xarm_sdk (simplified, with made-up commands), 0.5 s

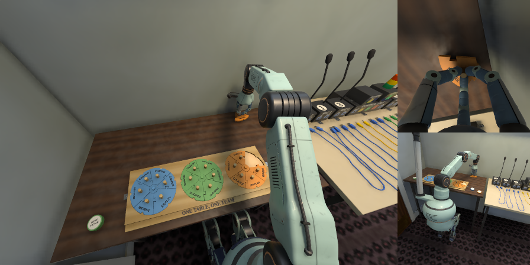R 619 -197 820, 0 1 -100, 64 -77 0, 7, tips 0 -12 146, 10 6 146, -10 6 146. Base. Head -13 50. Camera 65 193 1367, 63 -14 -76, -22 -98 0
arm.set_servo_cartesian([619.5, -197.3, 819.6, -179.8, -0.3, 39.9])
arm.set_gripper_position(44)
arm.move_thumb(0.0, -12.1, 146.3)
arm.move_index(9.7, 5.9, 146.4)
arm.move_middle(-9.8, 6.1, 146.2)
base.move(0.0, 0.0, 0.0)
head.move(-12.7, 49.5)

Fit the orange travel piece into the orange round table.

arm.set_servo_cartesian([592.5, -190.3, 863.0, -179.9, -0.3, 49.8])
arm.set_gripper_position(0)
arm.move_thumb(0.0, -1.4, 140.8)
arm.move_index(-4.0, -2.0, 137.7)
arm.move_middle(3.8, -1.9, 137.8)
base.move(0.0, 0.3, 0.0)
